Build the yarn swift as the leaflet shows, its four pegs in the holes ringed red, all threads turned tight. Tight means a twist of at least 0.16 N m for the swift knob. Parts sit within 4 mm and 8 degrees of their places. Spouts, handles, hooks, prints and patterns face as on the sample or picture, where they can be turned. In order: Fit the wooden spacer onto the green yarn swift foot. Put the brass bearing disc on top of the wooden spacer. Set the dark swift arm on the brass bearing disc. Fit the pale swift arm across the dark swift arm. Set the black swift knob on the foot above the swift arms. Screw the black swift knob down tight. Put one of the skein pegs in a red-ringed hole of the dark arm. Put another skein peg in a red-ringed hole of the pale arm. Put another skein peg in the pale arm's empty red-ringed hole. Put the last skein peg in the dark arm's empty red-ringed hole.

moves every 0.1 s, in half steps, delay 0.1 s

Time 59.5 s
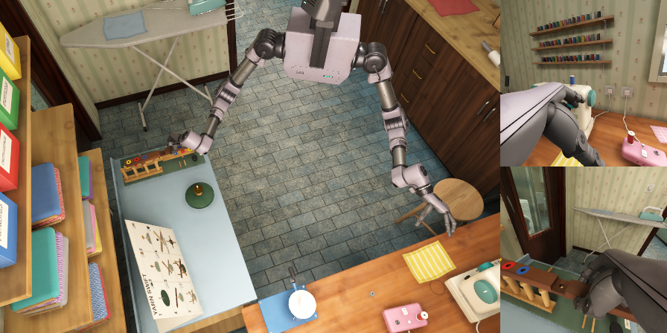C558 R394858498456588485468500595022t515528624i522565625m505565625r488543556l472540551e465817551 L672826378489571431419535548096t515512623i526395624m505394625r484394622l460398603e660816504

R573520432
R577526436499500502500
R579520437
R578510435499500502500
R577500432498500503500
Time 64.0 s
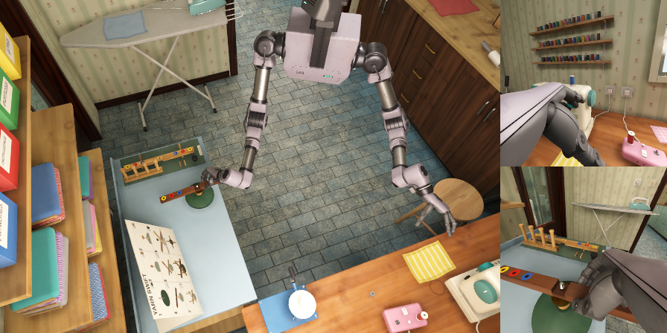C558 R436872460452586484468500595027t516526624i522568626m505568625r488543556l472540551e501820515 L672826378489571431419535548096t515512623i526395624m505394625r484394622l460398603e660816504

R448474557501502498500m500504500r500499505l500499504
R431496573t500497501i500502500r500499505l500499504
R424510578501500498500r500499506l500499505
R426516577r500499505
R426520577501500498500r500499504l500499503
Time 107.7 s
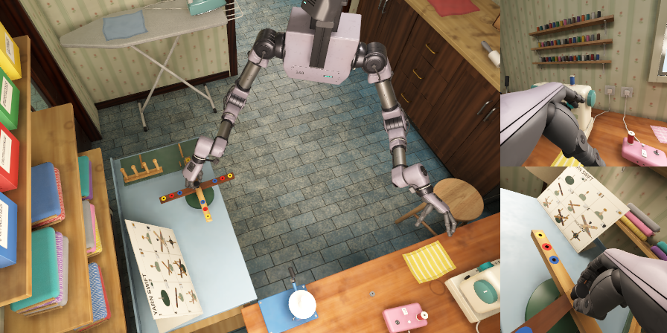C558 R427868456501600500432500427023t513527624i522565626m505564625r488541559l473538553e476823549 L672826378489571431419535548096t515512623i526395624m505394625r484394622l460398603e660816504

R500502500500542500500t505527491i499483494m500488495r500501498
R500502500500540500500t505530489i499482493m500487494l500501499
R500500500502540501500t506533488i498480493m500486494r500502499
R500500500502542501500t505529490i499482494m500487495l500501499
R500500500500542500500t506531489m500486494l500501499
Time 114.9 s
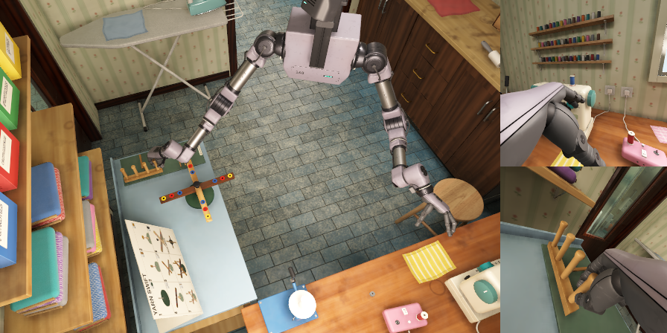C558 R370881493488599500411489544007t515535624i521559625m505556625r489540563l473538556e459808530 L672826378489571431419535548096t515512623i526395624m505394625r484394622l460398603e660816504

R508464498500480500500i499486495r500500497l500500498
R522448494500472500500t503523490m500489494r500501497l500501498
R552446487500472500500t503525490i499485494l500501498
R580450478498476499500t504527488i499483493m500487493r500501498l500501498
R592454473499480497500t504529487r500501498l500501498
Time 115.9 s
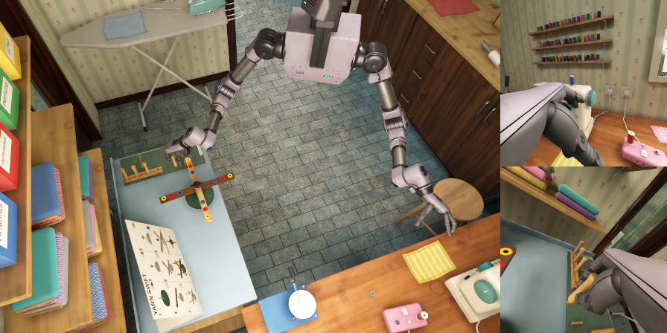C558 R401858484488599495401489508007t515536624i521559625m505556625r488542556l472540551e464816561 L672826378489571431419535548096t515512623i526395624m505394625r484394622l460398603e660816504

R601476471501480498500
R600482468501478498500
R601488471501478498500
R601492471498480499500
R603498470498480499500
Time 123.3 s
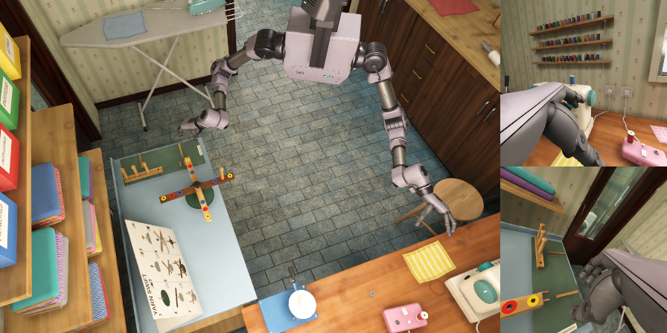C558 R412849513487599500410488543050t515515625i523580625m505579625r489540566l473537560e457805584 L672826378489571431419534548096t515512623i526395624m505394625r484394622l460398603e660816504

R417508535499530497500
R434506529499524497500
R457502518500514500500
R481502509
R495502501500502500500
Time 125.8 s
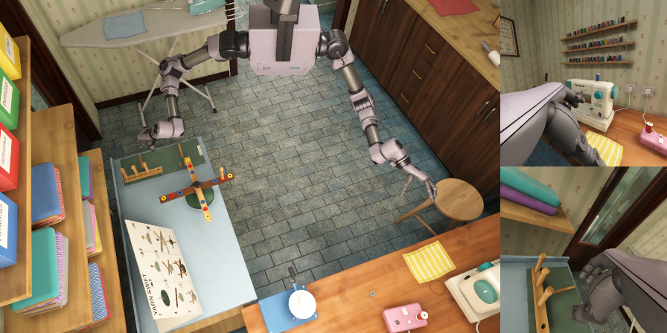C558 R365851498488599499411490544050t515515625i523580625m505579625r489540566l473537560e399788568 L665826413503571430411535531096t515512623i526395624m505394625r484394622l460398603e629816534

R500502500
R494514497
R488532492
R484554488
R481568485499500501500
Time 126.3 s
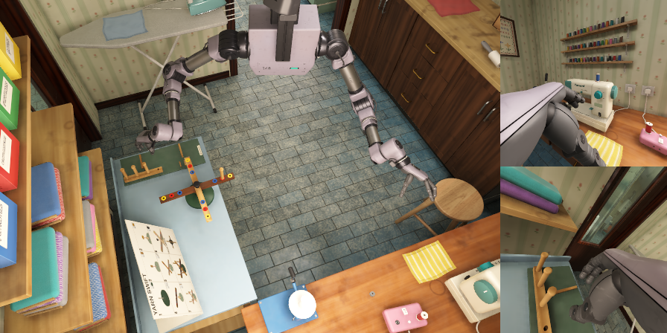C558 R363856497489599499411490544050t515515625i523580625m505579625r489540566l473537560e403794567 L665826413503571430411535531096t515512623i526395624m505394625r484394622l460398603e628816534

R485560487
R490542491
R493520496
hold
hold
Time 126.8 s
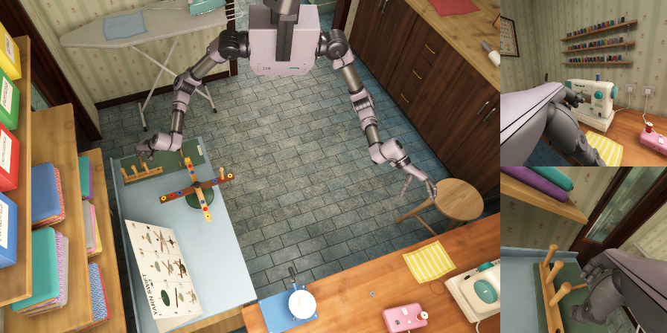C558 R360867494488599499411490544050t515515625i523580625m505579625r489540566l473537560e413807561 L665826413503571430411535531096t515512623i526395624m505394625r484394622l460398603e628816534

hold
R498512496500502500500t500505500i500496500m500497500
R495524490t500506500i500495500m500495500
R492534485t500506500i500495500m500495500
R489542482t500505500i500495500m500495500
R491542483t500505500i500495500m500495500
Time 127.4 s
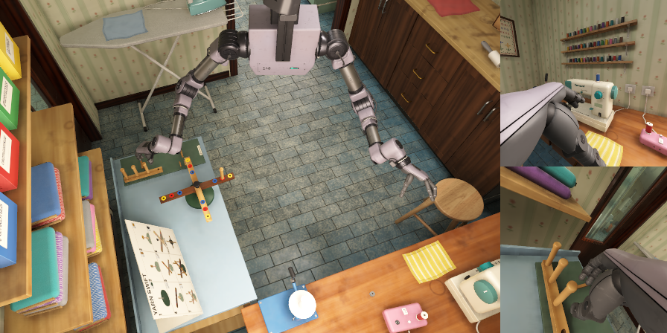C558 R359872493488599499411490545040t515520625i523575625m505575625r489540566l473537560e417810557 L665826413503571430411535531096t515512623i526395624m505394625r484394622l460398603e628816534

R495534485t500505500i500495500m500495500
R494528489t500505500i500495500m500495500
R494522492t500505500i500495500m500495500
R497512494t500505500i500495500m500495500
R500504497t500505500i499495500m500495500
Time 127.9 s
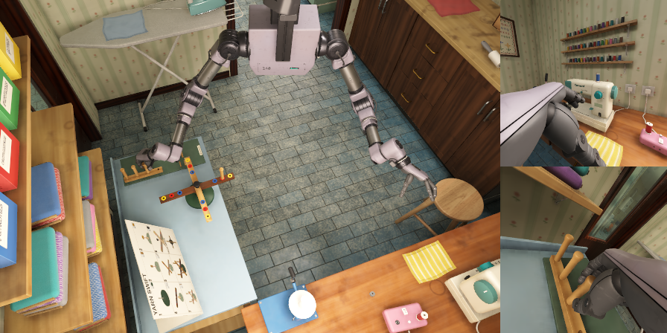C558 R356881489488599499411490545026t515527625i522568625m505567625r489540566l473537560e422815549 L665826413503571430411535531096t515512623i526395624m505394625r484394622l460398603e628816534

Rt500505500i499495500m500495500
Rt500506500i499495500m500495500
Rt500506500i499494500m500495500
Rt500506500i499494500m500495500
Rt500503499i500498499m500499499
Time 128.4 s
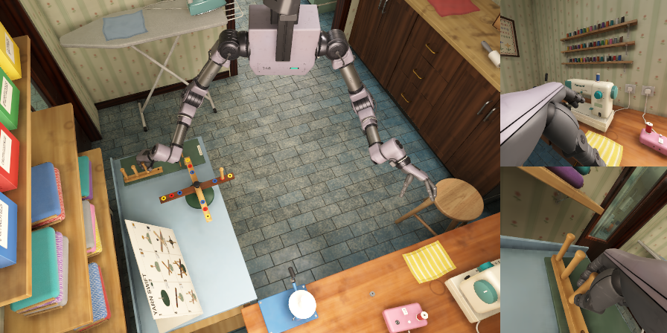C558 R357882489488599499411490545011t515534625i522560626m505560626r489540566l473537560e423815548 L665826413503571430411535531096t515512623i526395624m505394625r484394622l460398603e628816534

Rt502515495i500494497m500495497r500500499l500500499
Rt503526489i499489495m500490494r500500497l500500497
Rt504532485i499484494m500486493
Rr500500497l500500497
Ri499483493m500485493r500500497l500500498
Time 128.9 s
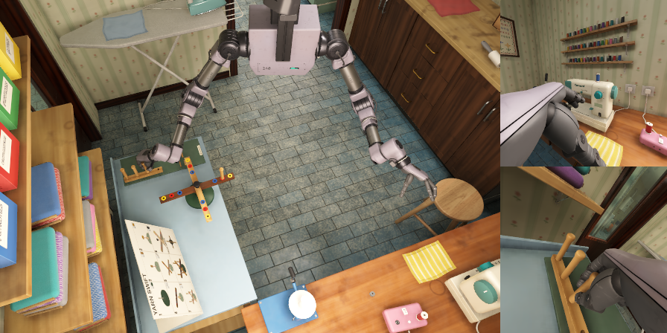C558 R357882489488599499411490545007t515537624i522559625m505559625r489540563l473537557e423815548 L665826413503571430411535531096t515512623i526395624m505394625r484394622l460398603e628816534

Rl500500498
R499492501499496501500r500500497l500500498
R500480500499488501500
R508462494500480500500r500501497l500501498
R522448482500476500500
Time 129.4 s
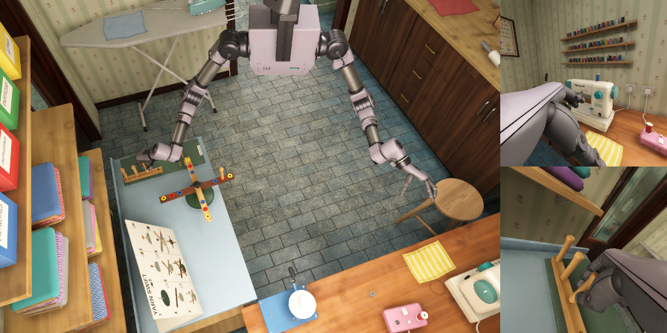C558 R357880489487599498409489541007t514537624i522559625m505559625r489541559l473537554e421814551 L665826413503571430411535531096t515512623i526395624m505394625r484394622l460398603e628816534

R545448465500482500500
R568454448501492499500r500501498l500501499
R578458438501496499500
R578458438500496500500
R576458440r500501500l500501499
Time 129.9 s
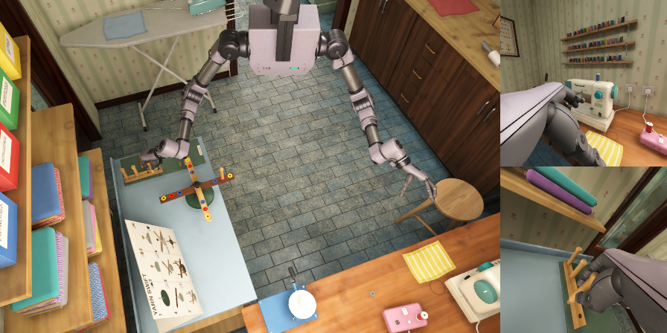C558 R370867478488599497405489529007t514537624i522559625m505559625r488542556l473539552e424816551 L665826413503571430411535531096t515512623i526395624m505394625r484394622l460398603e628816534

R576462440500498500500
R579464437
R579468439500496500500
R580474438
R582478436500496500500
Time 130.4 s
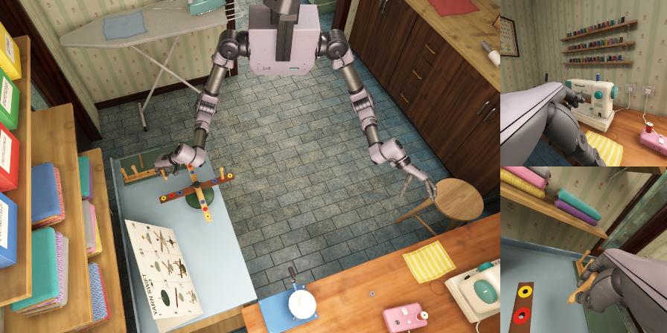C558 R391856461488599496404489526007t514537624i522559625m505559625r488543556l472540551e440822536 L665826413503571430411535531096t515512623i526395624m505394625r484394622l460398603e628816534

R583484435
R582490436501498499500
R582494436501496499500
R583498435499496499500
R583500435497496500500
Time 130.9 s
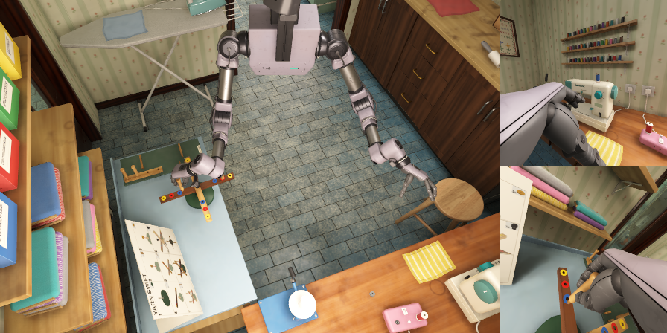C558 R414852444488599497403489523007t514537624i522559625m505559625r488543556l472540551e461822518 L665826413503571430411535531096t515512623i526395624m505394625r484394622l460398603e628816534

R583502435
R578506438500496500500
R567512447
R542522468
R518530486
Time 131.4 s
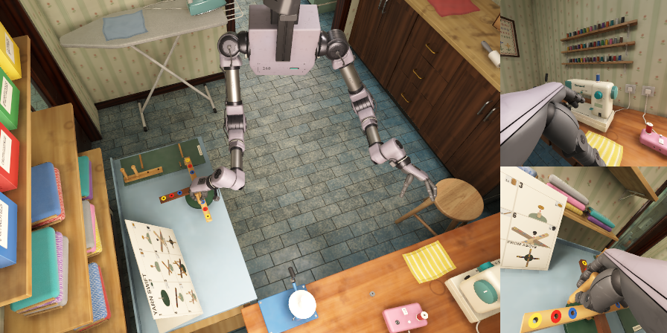C558 R435853427488599496403489520007t514537624i522559625m505559625r488543556l472540551e477814504 L665826413503571430411535531096t515512623i526395624m505394625r484394622l460398603e628816534

R503522497
hold
R500500500
hold
hold
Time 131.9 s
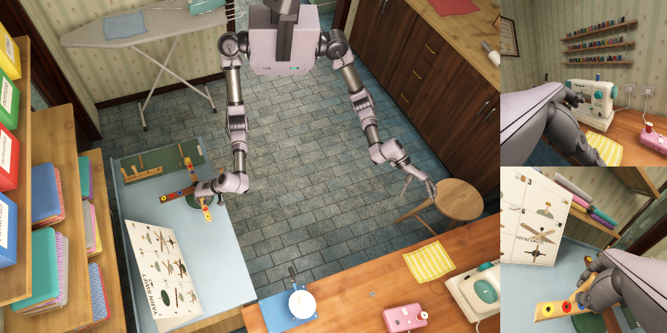C558 R438857425488599496403489520007t514537624i522559625m505559625r488543556l472540551e479813503 L665826413503571430411535531096t515512623i526395624m505394625r484394622l460398603e628816534

hold
R500500500
R503504500501500501500
R506506500503498503500
R507508498504498504500
R507508498504500504500
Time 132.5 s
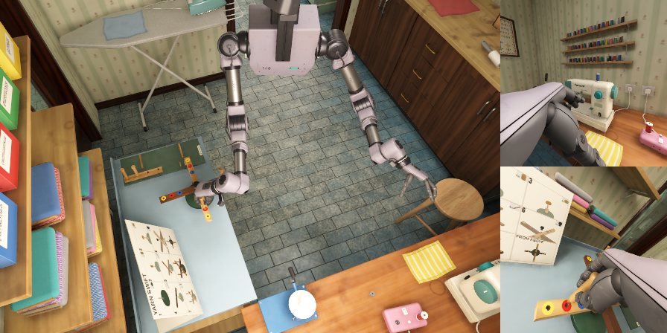C558 R438858425487599497403488520007t514537624i522559625m505559625r488543556l472540551e479813503 L665826413503571430411535531096t515512623i526395624m505394625r484394622l460398603e628816534

R506508500
R503510500
R501512501
R500510500
R500510500t505529486
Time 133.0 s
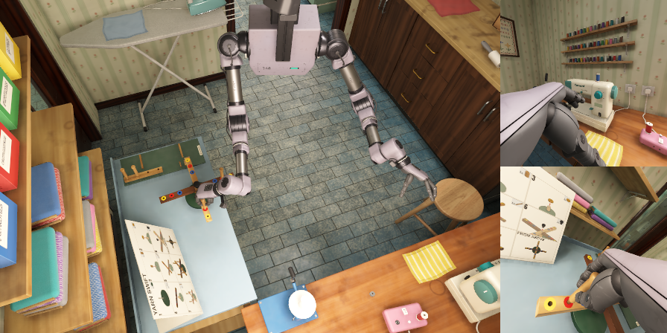C558 R439861425486599499403486519007t514537624i522559625m505559625r488543556l472540551e480812502 L665826413503571430411535531096t515512623i526395624m505394625r484394622l460398603e628816534

R500510500
R500512500
R500512500
R500512500
R500514500
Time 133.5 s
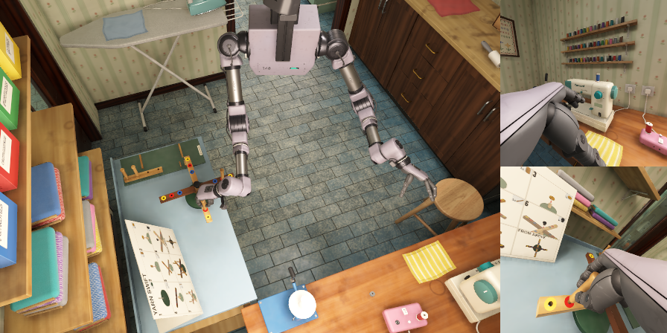C558 R439863425485599499403486519007t515537624i522559625m505558625r488543556l472540551e480812502 L665826413503571430411535531096t515512623i526395624m505394625r484394622l460398603e628816534

R501514501
R500516503
R500518503
R501518501
R501516501
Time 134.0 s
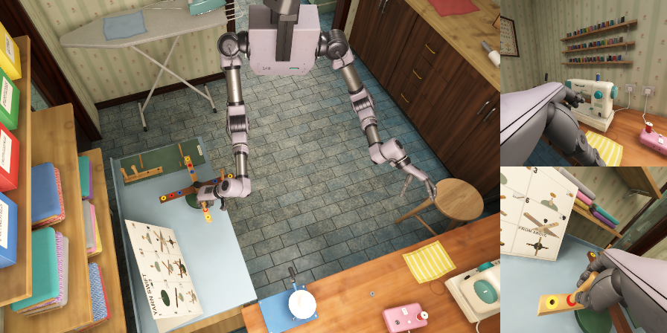C558 R439866425485599499403486519007t515537624i522559625m505558625r488543556l472540551e479812501 L665826413503571430411535531096t515512623i526395624m505394625r484394622l460398603e628816534

R501516501
R502518504
R501500501500500500500
R502500504
hold
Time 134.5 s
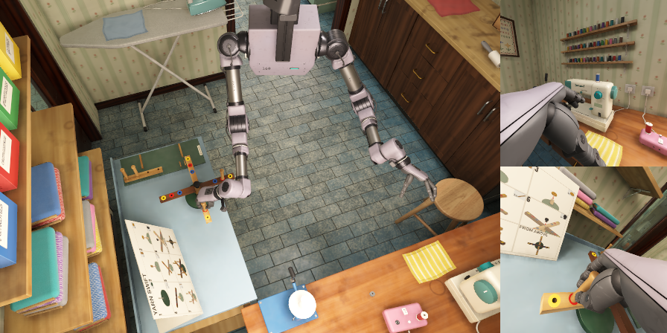C558 R439867424485599498403486519007t515537624i522559625m505559625r488543556l472540551e479812501 L665826413503571430411535531096t515512623i526395624m505394625r484394622l460398603e628816534

R500502503
Rt504528487m500485492
hold
hold
R500498503501500499500
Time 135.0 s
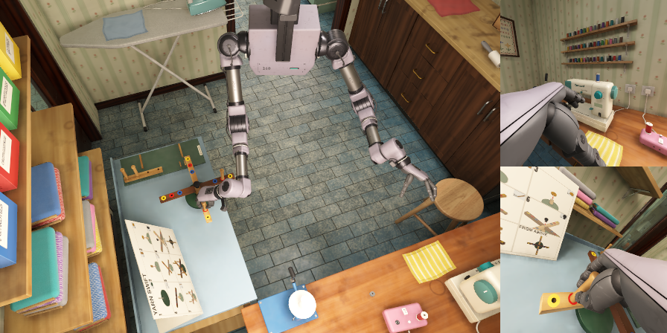C558 R439867425485599498403486519007t515537624i522559625m505558625r488543556l472540551e480812501 L665826413503571430411535531096t515512623i526395624m505394625r484394622l460398603e628816534

R500492503
R500490503
R500490500
hold
hold
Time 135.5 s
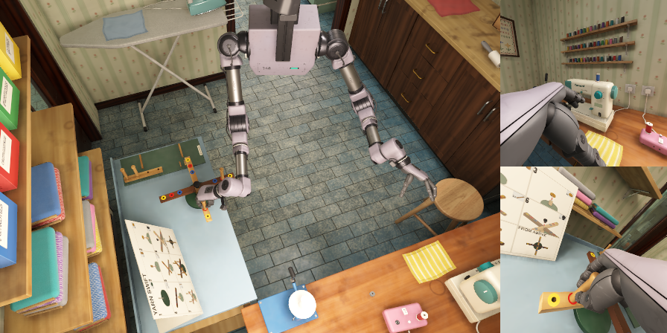C558 R439865425486599499403486519007t515537624i522559625m505558625r488543556l472540551e480812502 L665826413503571430411535531096t515512623i526395624m505394625r484394622l460398603e628816534

hold
R500498500t502519493i499489496m500490495
Rt500505499i500497499m500498499
Rt500499500i500501500m500501500
R500496500
R500484500i500501500m500501500
R500466500t500500499
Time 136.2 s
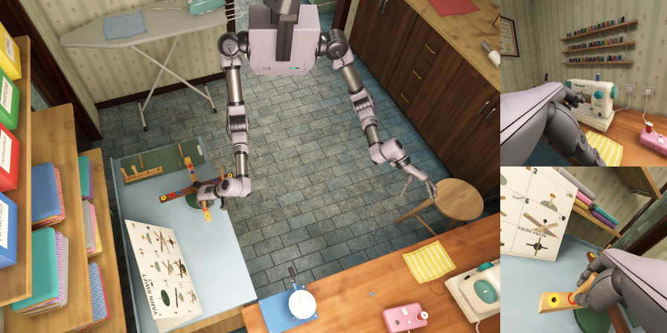C558 R439864425486599499403486519011t515535625i522561626m505560625r488543556l472540551e480812502 L665826413503571430411535531096t515512623i526395624m505394625r484394622l460398603e628816534

R501440499t500497499i500503499m500503499
R500418500t500491499i501507499m500507499r500498504l500499503
R489410503501502501500t500488500i501510500m500511500r500499505l500499504
R471416511t500487500i501511500m500513500r500499505l500499505
R440454524500504500500t500489501i501511501m500511501r500499505l500499505
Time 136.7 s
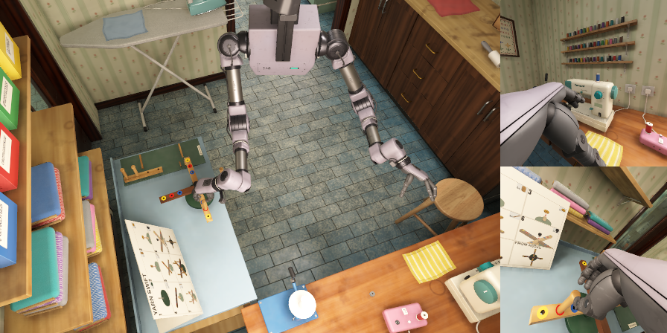C558 R439847425486599499403486520026t515527624i522568625m505568625r488542559l473539554e480812502 L665826413503571430411535531096t515512623i526395624m505394625r484394622l460398603e628816534

R414494535500506500500t500491500i501509500m500508500r500499505l500499504
R400514542500508500500t500495500i500505500r500499504
R401516540499508499500t500497500m500501500
R401518540499508499500l500500501
R400516542500506500500
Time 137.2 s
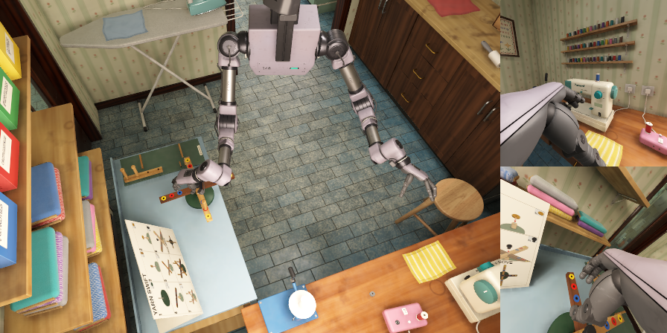C558 R417844434486599499404487525050t515515624i523580625m505580625r489540566l473538559e465816507 L665826413503571430411534531096t515512623i526395624m505394625r484394622l460398603e629816534

R400516545500506500500
R406516547500506500500
R409516553500508500500
R409516558500508500500
R413516564499508501500
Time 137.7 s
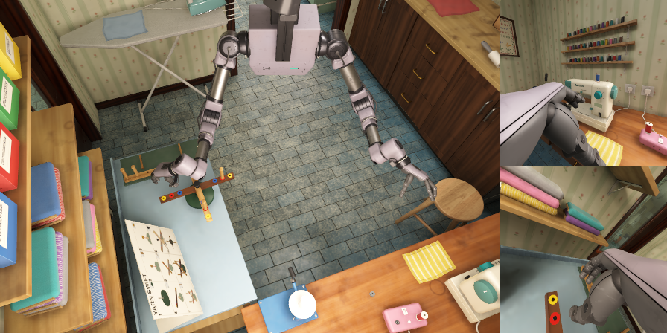C558 R390848447487599500406488531051t515514624i523580625m505579625r489540566l473538560e444817517 L665826413503571430411534531096t515512623i526395624m505394625r484394622l460398603e629816534

R416516569497506500500
R423516573499506499500
R426514576500508500500
R427516577500508500500
R427516577500506500500
